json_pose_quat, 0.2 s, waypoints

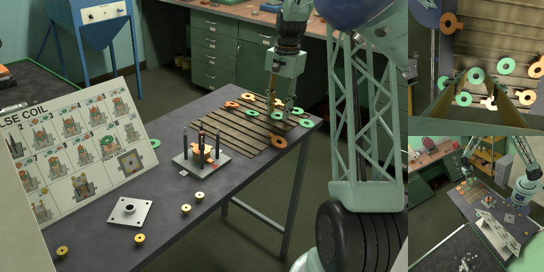R 426 -629 37, 0 0 -100, 98 -20 0, 56. Base. Camera 57 509 693, 44 -71 -55, -85 -53 0
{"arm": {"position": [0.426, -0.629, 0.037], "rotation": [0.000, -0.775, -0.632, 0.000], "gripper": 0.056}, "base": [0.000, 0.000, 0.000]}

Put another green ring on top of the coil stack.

{"arm": {"position": [0.432, -0.605, 0.049], "rotation": [0.000, -0.775, -0.632, 0.001], "gripper": 0.046}}
